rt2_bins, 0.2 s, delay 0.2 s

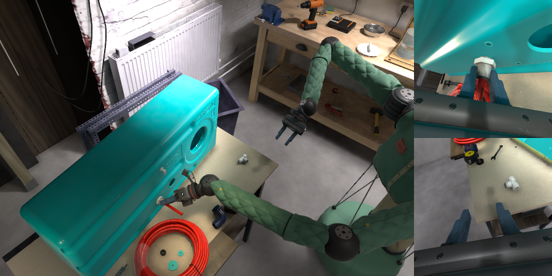R 617 -219 117, 66 56 -50, 65 -76 0, 46. L 1190 87 108, 91 8 -41, -33 -46 -82, 22. Camera 1086 730 1209, -7 -67 -74, -100 8 2

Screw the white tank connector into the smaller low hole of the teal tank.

0 128 128 128 128 128 128 149 127 127 128 155 109 128 255
